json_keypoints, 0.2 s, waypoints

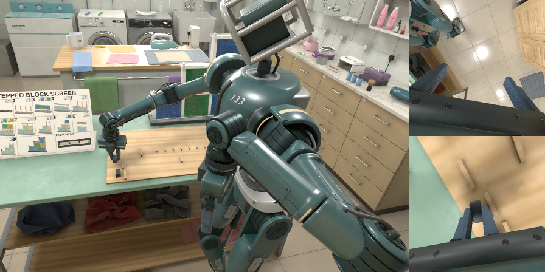R 493 -368 51, -3 -17 -98, -97 23 -1, 19. L 238 302 373, 0 -1 -100, 57 82 -1, 110. Base. Camera 408 738 855, -24 -81 -53, -97 24 7
{"right": {"points": [497.1, -347.6, 169.5, 511.9, -372.4, 51.4, 473.9, -363.3, 51.2]}, "left": {"points": [238.5, 303.2, 493.1, 275.1, 356.0, 372.7, 201.5, 248.9, 373.5]}, "base": [0.0, 0.0, 0.000]}

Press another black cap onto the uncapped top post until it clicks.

{"right": {"points": [484.6, -358.5, 198.1, 489.9, -381.1, 79.9, 470.5, -376.4, 79.8]}, "left": {"points": [238.4, 303.1, 493.4, 275.1, 355.9, 373.0, 201.5, 248.8, 373.8]}}
